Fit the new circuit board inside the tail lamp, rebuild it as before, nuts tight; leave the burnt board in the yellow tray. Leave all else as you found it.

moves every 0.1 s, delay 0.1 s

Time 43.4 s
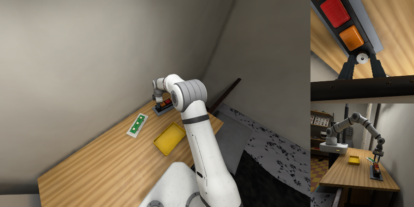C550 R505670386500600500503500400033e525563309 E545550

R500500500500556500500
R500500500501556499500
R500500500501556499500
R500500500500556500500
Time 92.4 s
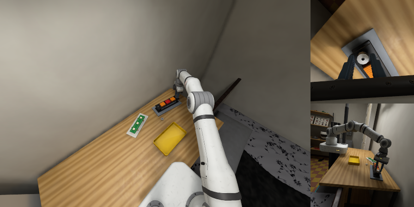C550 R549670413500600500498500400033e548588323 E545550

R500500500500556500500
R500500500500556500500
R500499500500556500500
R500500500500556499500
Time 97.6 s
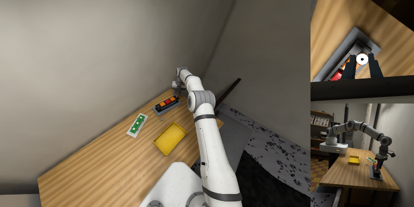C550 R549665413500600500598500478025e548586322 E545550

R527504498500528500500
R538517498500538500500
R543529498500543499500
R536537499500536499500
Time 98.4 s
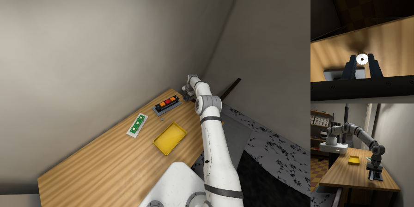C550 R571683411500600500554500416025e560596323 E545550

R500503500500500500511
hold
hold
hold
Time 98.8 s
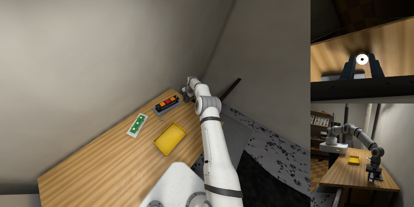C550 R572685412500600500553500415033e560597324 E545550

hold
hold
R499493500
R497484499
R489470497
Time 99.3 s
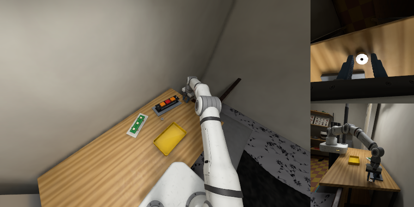C550 R571684411500600500553500415036e560597324 E545550

R478461494500500500529
R463462489
R450470485
R443482483
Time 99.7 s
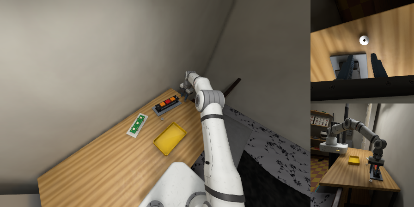C550 R562670409500600500553500415039e555583321 E545550

R441493483
R445499484
R452500486500500500500
R466502490
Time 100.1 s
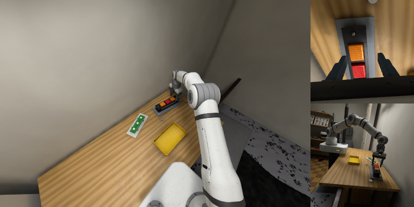C550 R537666402500600500553500415065e542572316 E545550

R480505494
R491505497
hold
R500499500
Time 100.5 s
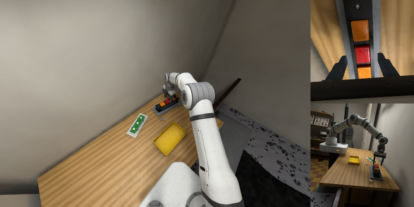C550 R527667399500600500553500415065e537570315 E545550

hold
hold
hold
R500507500
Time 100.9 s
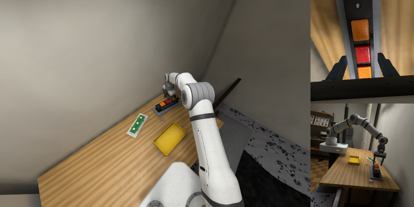C550 R527667399500600500553500415065e537570315 E545550

R501514500
R501518500
R501516500
R500510500
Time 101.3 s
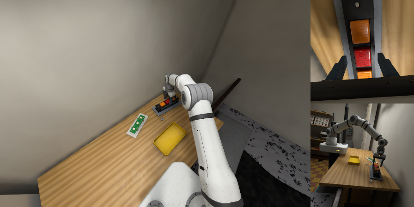C550 R527672399500600500553500415065e537573316 E545550

hold
hold
R500500499500500500485
hold
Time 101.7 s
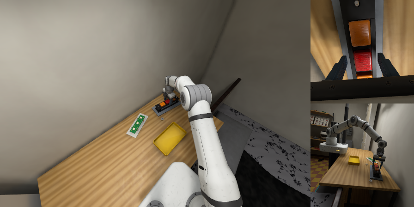C550 R527675399500600500553500415065e537574317 E545550

hold
hold
hold
hold
R500493500
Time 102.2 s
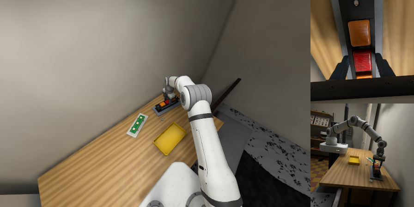C550 R527675399500600500553500415055e537574317 E545550

R500486500
R500479500
R501477499
R507483496
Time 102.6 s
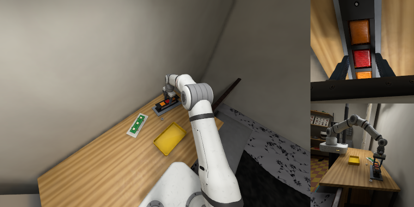C550 R527670399500600500553500415055e537572316 E545550

R516493491
R529498484
R539500477
R547502472
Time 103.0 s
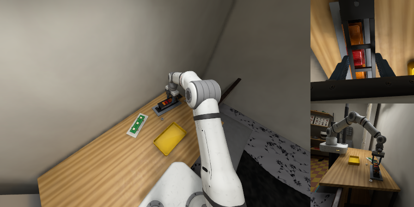C550 R534666395500600500553500415055e541565312 E545550

R551508470
R551520471
R547531473
R538538478
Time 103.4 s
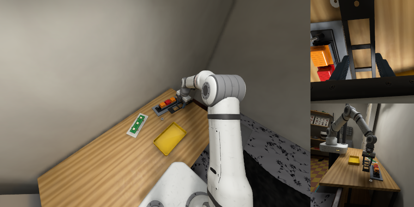C550 R555670383500600501553501415055e552557308 E545550

R528539484
R516530490
R506519496
R501509499
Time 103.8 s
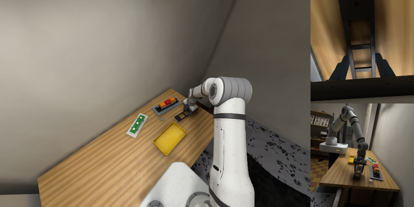C550 R568686375500600500553500415055e559561310 E545550

R500503500500500500510
R500500500
hold
hold
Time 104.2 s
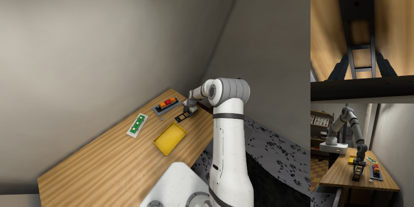C550 R568688375500600500553500415064e559563311 E545550

hold
hold
R499494500
R497486501
R489473503
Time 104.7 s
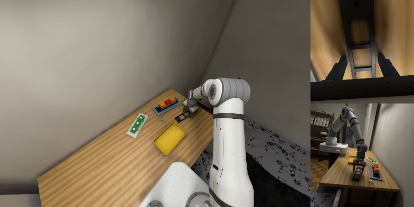C550 R568687375500600500553500415065e559562310 E545550

R479463506500500500494
R466460510
R455464514
R448475517
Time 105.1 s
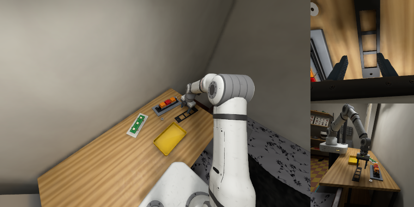C550 R559673378500600500553500415059e554555307 E545550

R444487517
R443495517
R444498517
R450500516500500500500
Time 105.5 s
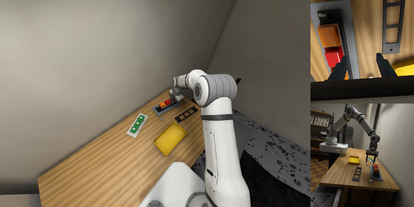C550 R536666386500600500553500415059e542557308 E545550

R458501513
R470504509
R482507505
R492505503
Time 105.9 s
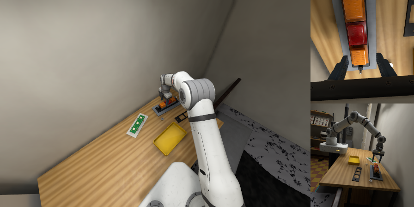C550 R518666391500600500553500415059e532564311 E545550

hold
hold
hold
hold
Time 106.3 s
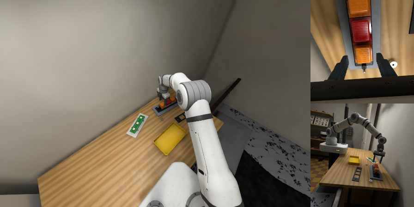C550 R515668392500600500553500415059e531566312 E545550

R500505499
R500510499
R500518499
R500522499
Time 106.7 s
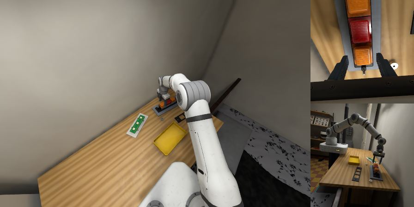C550 R515671392500600500553500415059e531567312 E545550

R500520499
R500513499
R500507500
hold
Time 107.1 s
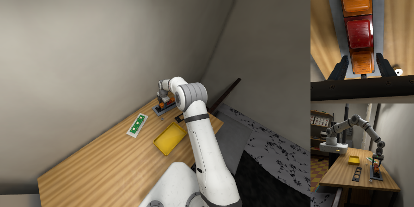C550 R515678392500600500553500415059e530570314 E545550

R500501500
R500500500500499500481
hold
R500500500500500500500
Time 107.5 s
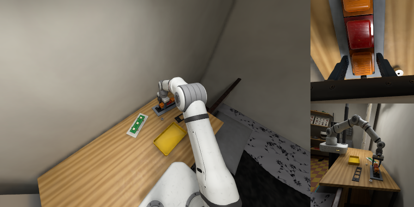C550 R515679392500600500554500416055e530571314 E545550

hold
hold
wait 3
R500493500
R500484500
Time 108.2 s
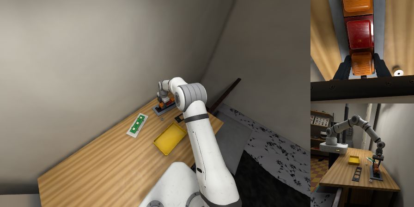C550 R515679392500600500553500415045e530571314 E545550

R500472500
R500466499
R501472498
R503483494
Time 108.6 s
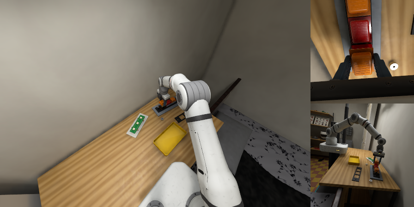C550 R515669392500600500553500416045e531566312 E545550

R508494484
R514502473
R520513462
R522525458
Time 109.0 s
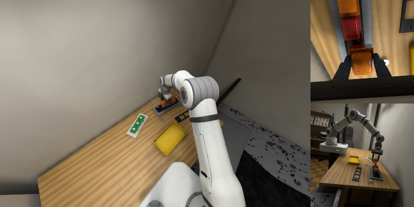C550 R519665385500600500554500416045e533558307 E545550

R518536464
R512540475
R506533487
R502521496
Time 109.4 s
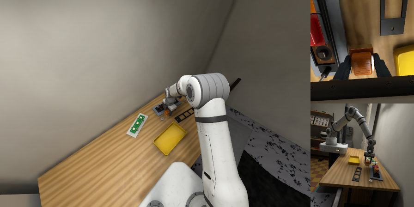C550 R526679370500600500553500415045e536555305 E545550

R500510499
R500504500500501500514
hold
hold
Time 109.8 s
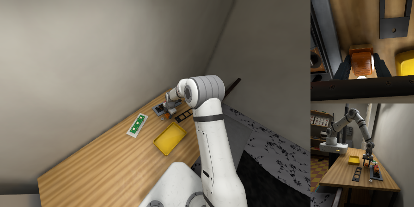C550 R527685369500600500553500415048e536558307 E545550

hold
hold
hold
R500494500
R500486500
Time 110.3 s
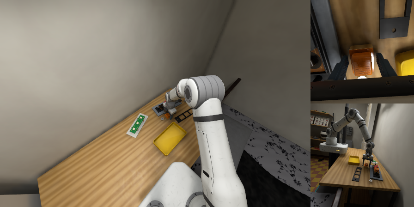C550 R527685369500600500553500415059e536558307 E545550

R500474501
R500466504
R500466513
R500472523
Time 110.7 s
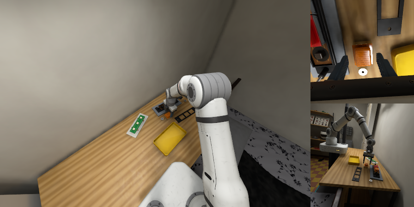C550 R527675370500600500553500415059e536552304 E545550

R500484537
R500494547
R500499548
R500500543
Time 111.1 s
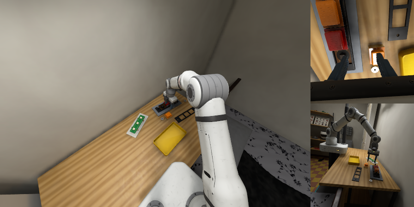C550 R527667385500600500553500415059e537558308 E545550

R501501530
R501503518
R500502508
hold
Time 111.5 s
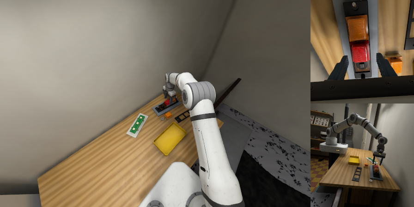C550 R527668398500600499553499415059e537570315 E545550

hold
hold
hold
R500504500
R500510501
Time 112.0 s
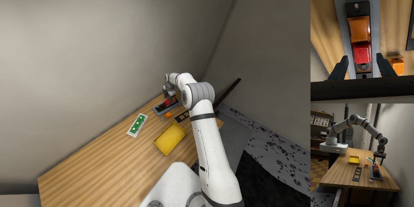C550 R527668399500600500553500415059e537570315 E545550

R500518501500499500500
R500522500
R500519500
R501513500
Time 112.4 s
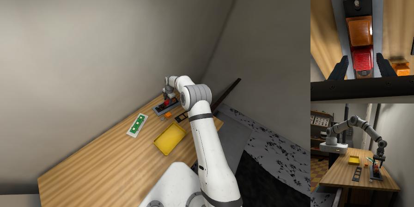C550 R527676399500600500554500416059e537574317 E545550

R501507500
R500503500
hold
R499500500500500500481
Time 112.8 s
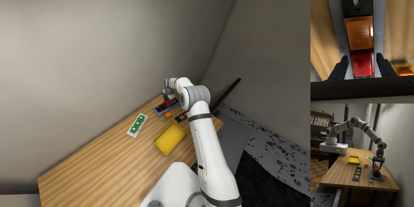C550 R527679399500600500554500416059e537576318 E545550

hold
hold
hold
hold
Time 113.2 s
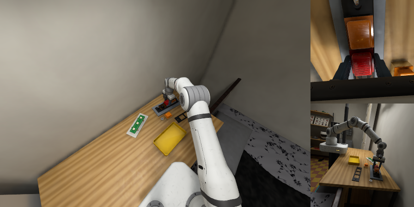C550 R527679399500600500554500416046e537577318 E545550

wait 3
R500494500
R500486500
R500475499
R500468499
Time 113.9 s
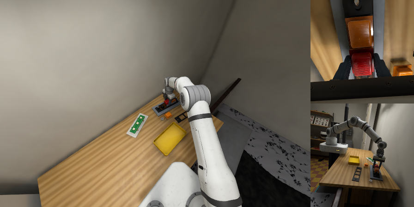C550 R527676399500600500554500416045e537575317 E545550

R501471500
R502480498
R505490492
R510496484
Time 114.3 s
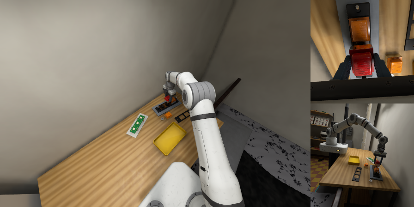C550 R528665399500600500554500416045e537569314 E545550

R517502473
R522507464
R523517463
R520528468
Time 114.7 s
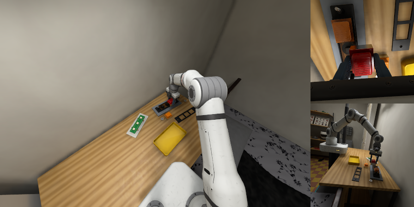C550 R534666388500600500554500416045e541559309 E545550

R513536479
R508537489
R503529495
R500518498
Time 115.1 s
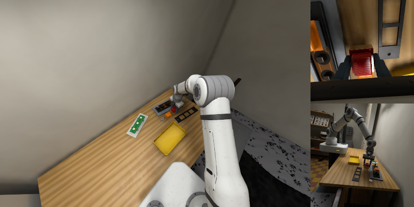C550 R540680378500600500553500415045e544559309 E545550

R499508500
R500503500500501500514
hold
R500500500
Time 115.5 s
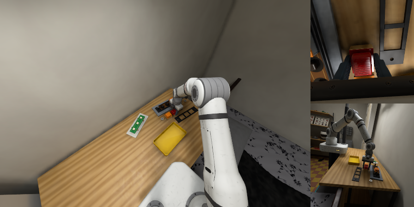C550 R541685378500600500553500415048e544562311 E545550

hold
hold
hold
R500494500
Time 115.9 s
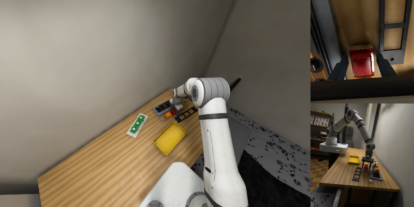C550 R540685378500600500553500415059e544562311 E545550

R500487500
R500476501
R500468504
R499467513
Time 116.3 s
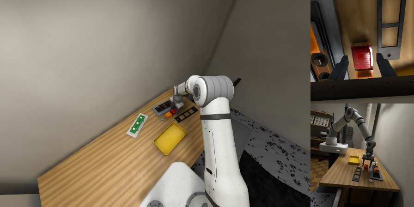C550 R540678378500600500553500415059e544559309 E545550

R498471523
R498482536
R497492545
R497499546
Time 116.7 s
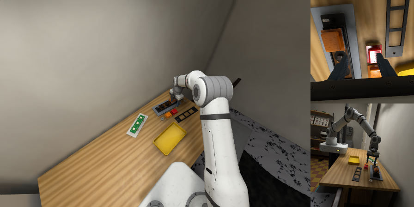C550 R540667391500600500553500415059e544560310 E545550

R497501540
R498501528
R499502517
R499501508
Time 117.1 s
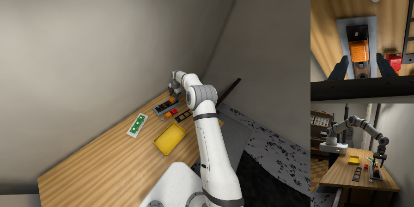C550 R539667405500600499553499415059e543576318 E545550

hold
hold
R500500500
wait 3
R500504500
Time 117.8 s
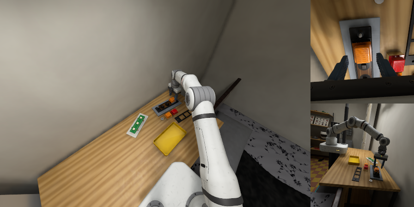C550 R539668407500600500553500415059e543578319 E545550

R500510500500499500500
R500518499
R500523499500499500500
R500520500
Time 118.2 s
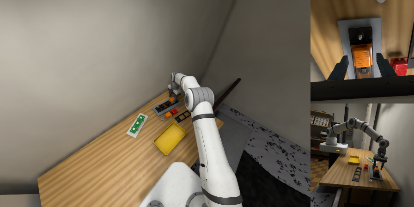C550 R539673406500600499554500416059e543580320 E545550

R500513500
R500507499
hold
R500500500
